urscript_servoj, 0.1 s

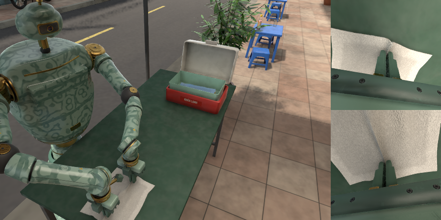R joints 88 26 -104 68 -115 81 -81, 578 -192 15, 0 1 -100, 98 19 1, 4. L joints 76 -3 -82 51 96 -99 5, 553 -16 15, 1 0 -100, 98 18 1, 4. Torso joints 293. Base. Camera 1025 -447 854, -47 66 -59, 81 59 2
servoj([1.5311, 0.4618, -1.8106, 1.1798, -2.0091, 1.4081, -1.4172]) # right
rq_move(247) # right
servoj([1.3184, -0.0468, -1.4245, 0.8943, 1.6729, -1.7216, 0.0807]) # left
rq_move(247) # left
set_torso([0.293])
set_base([0.000, 0.000, 0.0000])

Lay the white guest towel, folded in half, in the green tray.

servoj([1.5493, 0.4728, -1.8125, 1.2027, -2.0095, 1.4227, -1.4124]) # right
servoj([1.3329, -0.0458, -1.4212, 0.9032, 1.6971, -1.7563, 0.1008]) # left
rq_move(254) # left
set_base([0.000, 0.000, 0.0002])
